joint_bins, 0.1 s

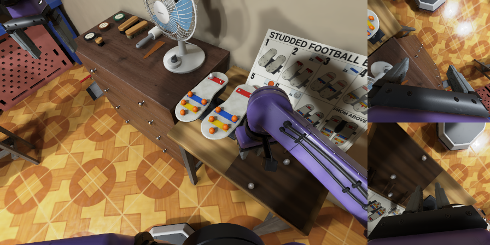R joints 138 115 34 133 -72 -115 59, 329 -386 159, 1 1 -100, -10 99 1, 31. L joints 140 -3 23 61 17 -97 51, 588 100 417, 0 0 -100, 0 100 0, 94. Torso joints 811. Base. Camera 111 -238 681, 56 5 -83, -10 -99 -13

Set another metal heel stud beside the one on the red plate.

126 141 124 129 116 130 104 84 128 128 128 128 128 128 128 255 128 128 128 128
